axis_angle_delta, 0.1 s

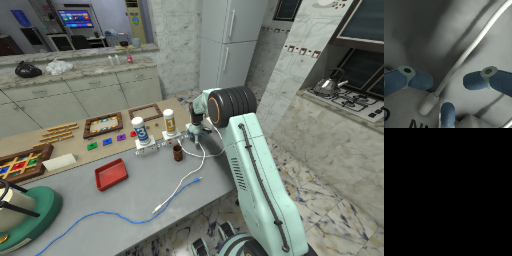R 557 -90 39, 0 0 -100, -10 100 0, 39, tips 0 -28 133, 24 14 132, -23 13 133. Base. Camera 51 175 678, 66 -31 -68, -42 -91 0

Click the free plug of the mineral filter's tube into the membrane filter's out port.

position: -2.0 -0.2 2.3; rotation: 0.00 0.00 1.00 0.5; gripper: 3.8; thumb: 0.0 0.0 0.0; index: -0.1 0.0 0.0; middle: 0.0 0.0 0.0
base: 0.0 0.0 0.0
